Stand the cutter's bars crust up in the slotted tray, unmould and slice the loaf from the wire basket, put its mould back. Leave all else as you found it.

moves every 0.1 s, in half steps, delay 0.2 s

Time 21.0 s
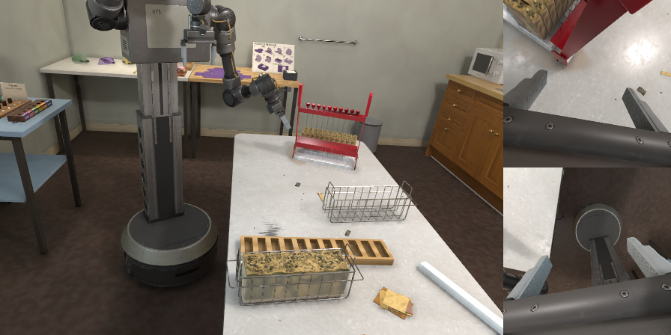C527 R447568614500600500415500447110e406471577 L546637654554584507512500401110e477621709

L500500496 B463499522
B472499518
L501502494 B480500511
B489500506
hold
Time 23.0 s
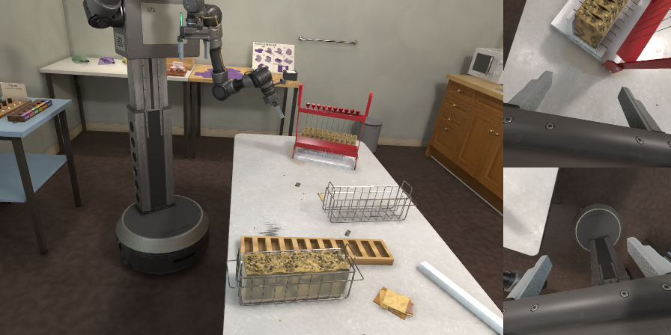C527 R440568636500600500420500439110e403471593 L551639684549587501501500400096e468620721

L561504535499536502500
L555508537500534500500
L560528523501526498500
L565548510501518498500
L545540506
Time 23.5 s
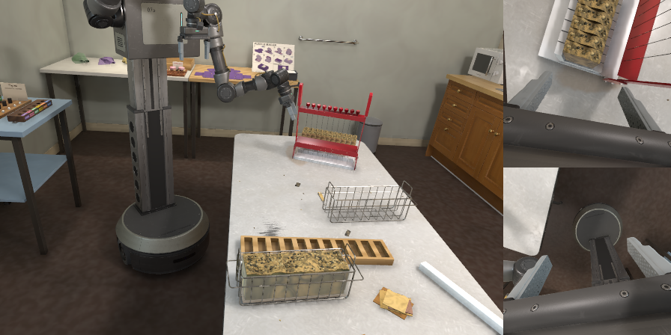C527 R440568636500600500420500439110e403471593 L566642690545588487474499403096e475618708

L518518505
L500500500500500500500
hold
L497498496
L506514497e508496527
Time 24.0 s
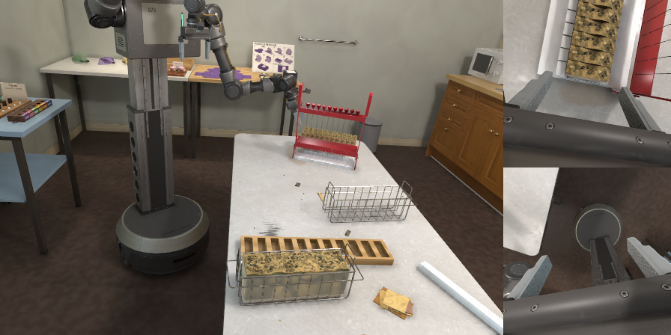C527 R440568637500600500420500439110e403471593 L574648691544588485468500405096e480617715

L519540494500498500500e519492553
L528558490
L532566488500498500500
L525550488
L510526494
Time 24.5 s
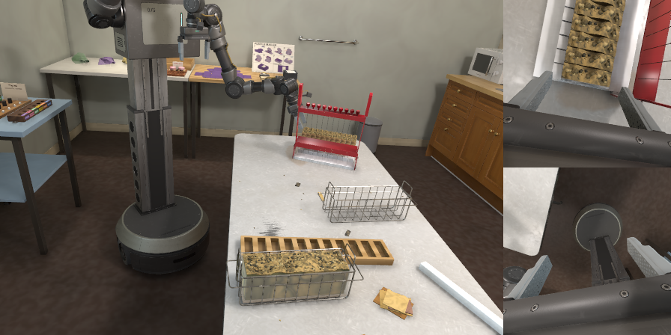C527 R440568637500600500420500439110e403471593 L578656689544588486469500405096e485614725

L501506498
hold
hold
L500500500500500500470
hold
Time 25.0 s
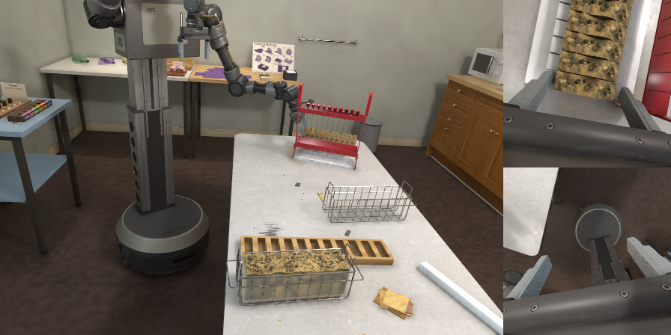C527 R440568636500600500420500439110e403471593 L580661688545588486470500405096e486614726

hold
hold
L500498500
hold
hold
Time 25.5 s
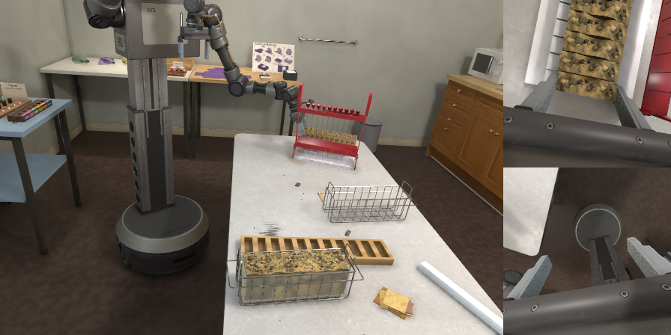C527 R440568636500600500420500439110e403471593 L580661688545588486470500405077e486614726

hold
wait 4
L496462500
L491426500
L480400503
L464404503500496500500
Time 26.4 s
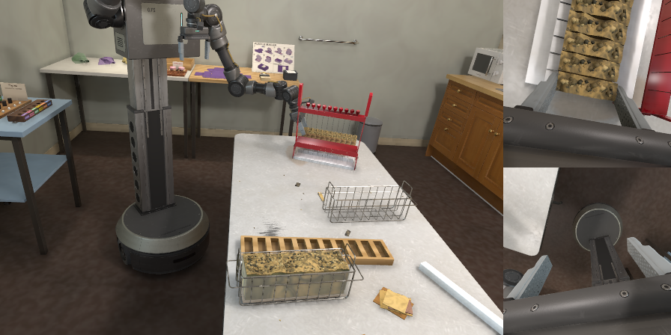C527 R440568637500600500420500439110e403471593 L580657688545588486470500405077e486614723

L439434492502486501500
L418470476501474503500
L407506461503468504500
L410524456500464504500
L407530454499464502500
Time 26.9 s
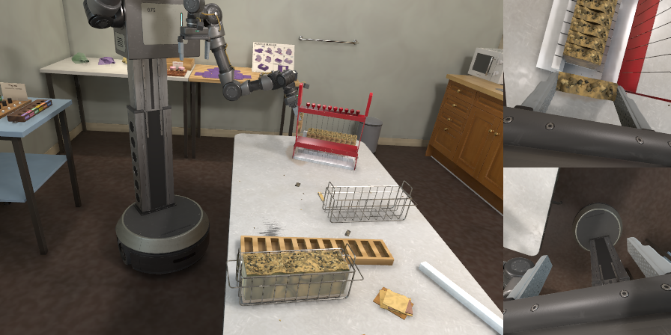C527 R440568636500600500420500439110e403471593 L564641684545589493484501401077e475619713

L404526455499462502500
L400526453499462502500
L407524454499464502500e506496519
L437516469499478502500
hold
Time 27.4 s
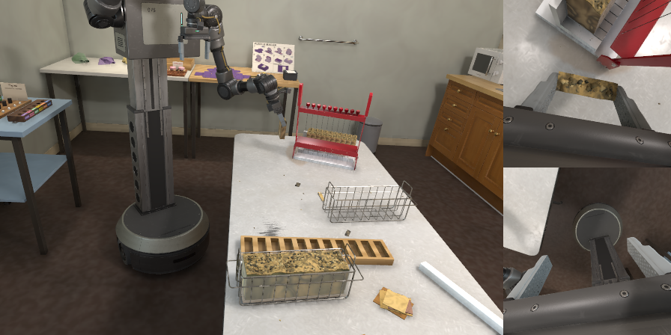C527 R440568637500600500420500439110e403471593 L543648674544589507514500401077e474618728

hold
hold
hold
L498500499
L496500498
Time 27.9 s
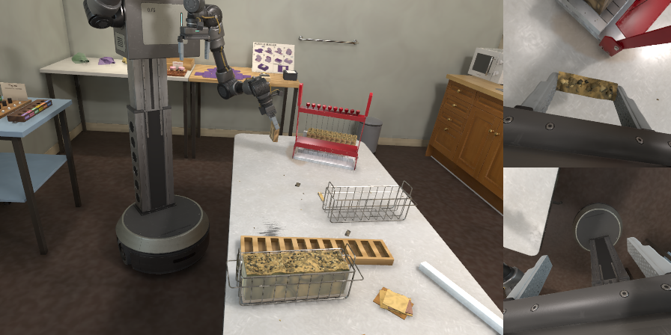C527 R440568637500600500420500439110e403471593 L538649672543590509520500402077e473619728

hold
hold
hold
B502500499
B508500495
B517500489
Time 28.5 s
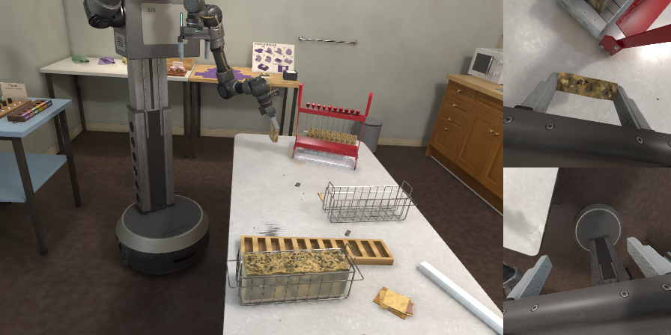C527 R440568637500600500420500439110e403471593 L537649672543590509520500402077e473619728

B527500483
B536499478
L502502492 B544499472
B551499469
B558498466
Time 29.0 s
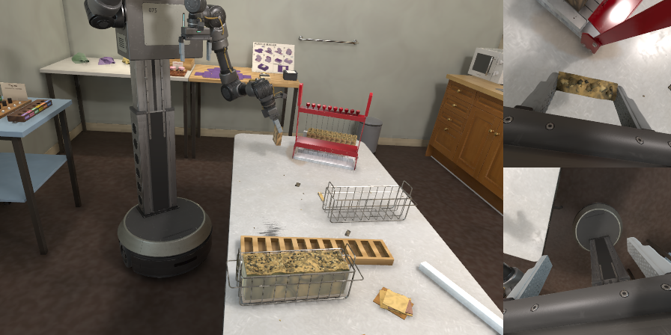C527 R444568624500600500417500444110e405471580 L543649653543590506515500401077e484619709

B564498460
L500500496 B568497458
R499502493 B570497457
B573497456
B572497458
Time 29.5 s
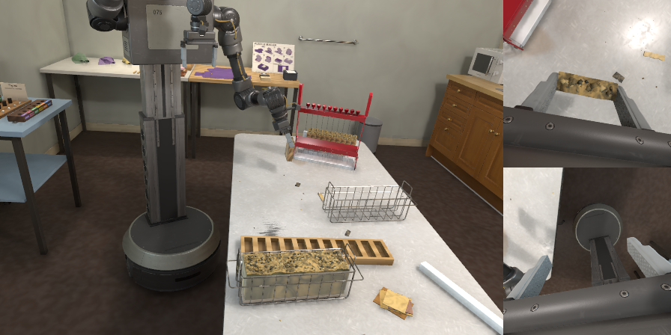C527 R452568590500600500410500456110e407471550 L554650605544590500501500400077e504619667

R496498503 B572497456
B570497458
B568497459
B564498462
B557498466
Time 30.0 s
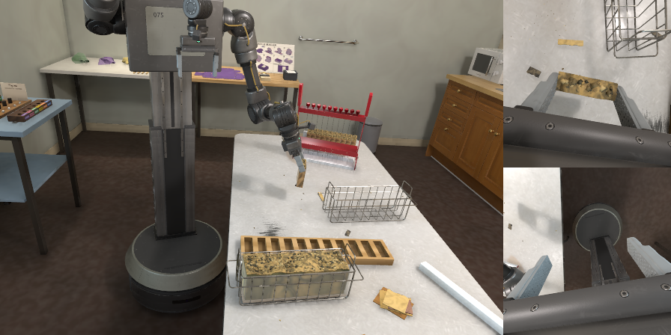C527 R455568548500600500404500470110e404471517 L558650547543590494485500401077e519619617

B552498469
B544498473
B536499480
L500496504 B526499485
R501498507 L501496507 B518499490
